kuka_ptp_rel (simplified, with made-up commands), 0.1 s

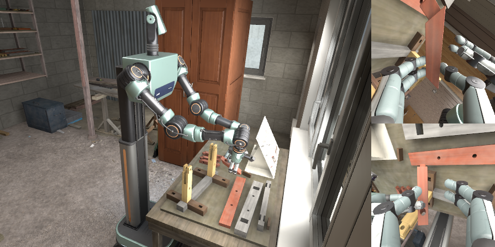R joints 41 -5 56 19 -102 98, 598 -102 221, -11 38 -92, -5 -92 -38, 39, tips 0 -29 145, 12 28 146, -12 28 147. L joints 33 -9 46 57 -87 116, 549 -55 211, -12 -89 -43, 54 -42 73, 17, tips 0 17 145, 12 -18 146, -12 -17 147. Torso joints 879. Base. Camera 781 -1169 915, -37 84 -40, 91 41 3

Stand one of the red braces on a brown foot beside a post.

R: PTP_REL {A1 0.16, A2 -0.18, A3 -0.22, A4 0.88, A5 0.32, A6 1.59}
R: GRIP(39.4)
L: PTP_REL {A1 -0.03, A2 0.00, A3 0.06, A4 -0.01, A5 -0.01, A6 0.02}
L: GRIP(2.7)
